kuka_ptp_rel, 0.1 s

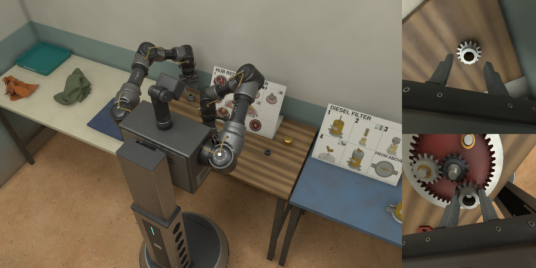R joints 113 -5 -116 123 -56 10 79, 343 -29 96, -6 -6 -100, -70 -71 9, 33. L joints 102 23 -125 71 -64 20 9, 630 288 73, 0 0 -100, 76 -65 0, 54. Torso joints 735. Base. Camera -711 -721 1565, 54 39 -75, 52 -85 -6

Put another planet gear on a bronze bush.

R: PTP_REL {A1 0.03, A2 -0.36, A3 -0.02, A4 1.07, A5 -0.13, A6 -2.24, A7 1.20}
R: GRIP(0.2)
L: PTP_REL {A1 -0.05, A2 0.02, A3 -0.04, A4 -0.13, A5 0.05, A6 0.07, A7 -0.12}
